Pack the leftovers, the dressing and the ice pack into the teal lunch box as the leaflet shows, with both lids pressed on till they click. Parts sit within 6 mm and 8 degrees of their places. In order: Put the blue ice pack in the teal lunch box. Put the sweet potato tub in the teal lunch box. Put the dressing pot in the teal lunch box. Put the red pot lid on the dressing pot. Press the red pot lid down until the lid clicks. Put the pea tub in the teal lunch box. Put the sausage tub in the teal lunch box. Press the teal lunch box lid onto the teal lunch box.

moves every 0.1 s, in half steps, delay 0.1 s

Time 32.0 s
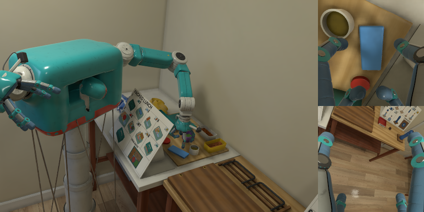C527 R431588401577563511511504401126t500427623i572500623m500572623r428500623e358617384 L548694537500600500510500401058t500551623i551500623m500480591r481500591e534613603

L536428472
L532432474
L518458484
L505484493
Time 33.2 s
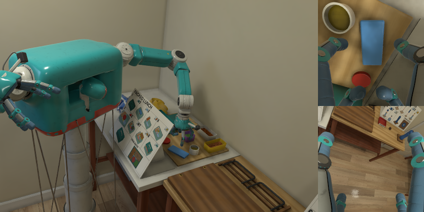C527 R431588401577563511511504401126t500427623i572500623m500572623r428500623e358617384 L545696540500600500509500400058t500551623i551500623m500480591r481500591e534611605

L500530500
hold
hold
hold
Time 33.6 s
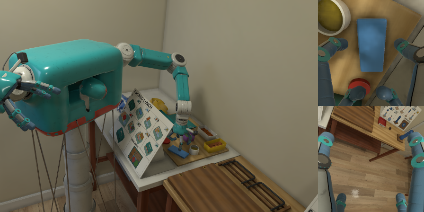C527 R431588401577563511511504401126t500427623i572500623m500572623r428500623e358617384 L544702541500600500509500400058t500551623i551500623m500480591r481500591e533615604

L514468488
L530438476
L536426470
L534428471
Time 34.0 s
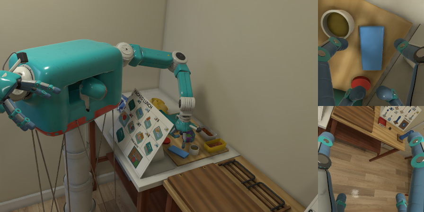C527 R431588401577563511511504401126t500427623i572500623m500572623r428500623e358617384 L549694537501600500509500400058t500551623i551500623m500480591r481500591e535613603

L534428471
L532434474
L520458484
L507484494
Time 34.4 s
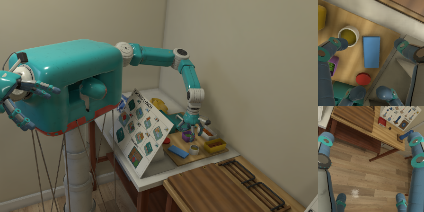C527 R431588401577563511511504401126t500427623i572500623m500572623r428500623e358617384 L556680531501600500509500400058t500551623i551500623m500480591r481500591e537607599

hold
hold
L474530520
L452562536
